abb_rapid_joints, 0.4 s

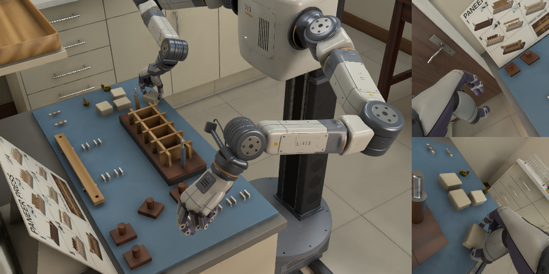R joints 69 56 -97 135 43 -113 143, 384 -272 841, 0 0 -100, 44 -90 0, 32, tips 15 14 125, 15 78 126, 6 44 72, -10 40 64, -21 39 58. L joints 61 68 -50 89 69 -66 17, 610 455 975, 0 0 -100, -100 0 0, 32, tips 15 -24 124, 24 -70 125, 7 -71 125, -10 -41 66, -21 -39 59. Torso joints 665. Base. Camera 951 1096 1758, -39 -69 -60, -86 52 -3
T_ROB_R: MoveAbsJ [69.3,55.7,-96.8,135.4,43.3,-112.5,143.0], vmax, fine, tool0;
T_ROB_R: g_MoveTo 32.4;
T_ROB_R: Set_thumb [14.8,13.6,124.5];
T_ROB_R: Set_index [15.2,78.0,125.6];
T_ROB_R: Set_middle [5.8,43.9,72.1];
T_ROB_R: Set_ring [-9.7,40.4,63.9];
T_ROB_R: Set_little [-21.0,39.3,57.8];
T_ROB_L: MoveAbsJ [60.8,68.4,-50.4,88.7,69.0,-66.2,16.7], vmax, fine, tool0;
T_ROB_L: g_MoveTo 31.7;
T_ROB_L: Set_thumb [14.8,-23.6,124.1];
T_ROB_L: Set_index [24.0,-69.9,125.0];
T_ROB_L: Set_middle [6.5,-70.7,125.3];
T_ROB_L: Set_ring [-9.8,-40.6,66.4];
T_ROB_L: Set_little [-21.0,-38.7,59.3];
Set_torso [665.1];
Set_base [0.0,0.0,0.0];

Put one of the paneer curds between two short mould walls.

T_ROB_R: MoveAbsJ [69.9,55.6,-96.1,135.9,44.4,-113.4,143.0], vmax, fine, tool0;
T_ROB_R: g_MoveTo 16.6;
T_ROB_R: Set_thumb [15.7,16.7,124.4];
T_ROB_R: Set_index [15.3,73.9,125.5];
T_ROB_R: Set_middle [5.8,43.9,69.4];
T_ROB_R: Set_ring [-9.7,41.4,61.9];
T_ROB_R: Set_little [-21.4,39.3,55.8];
T_ROB_L: g_MoveTo 31.4;
T_ROB_L: Set_thumb [15.0,-23.5,124.1];
T_ROB_L: Set_index [24.0,-70.0,124.9];
T_ROB_L: Set_ring [-9.8,-40.7,66.0];
T_ROB_L: Set_little [-20.8,-38.6,59.3];
